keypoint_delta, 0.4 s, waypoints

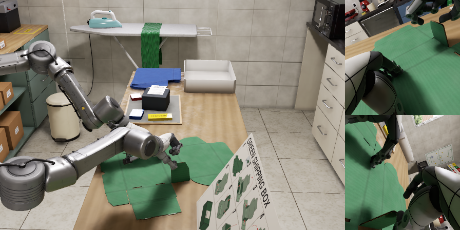R 19 713 1099, 55 81 17, 8 -26 96, 16, tips 17 32 119, 17 81 123, 7 47 80, -10 43 71. L -105 775 1206, 8 98 -19, -97 3 -26, 104, tips 9 10 133, 25 -112 135, 7 -114 135, -11 -113 131. Base. Camera 792, 0 44 90, 100 -1 0

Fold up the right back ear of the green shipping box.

R499526543499503479501503498t498490504i499500500m500500500r500500500 L500512501512500502489500495t501496501m501501500r500500500 B500500500
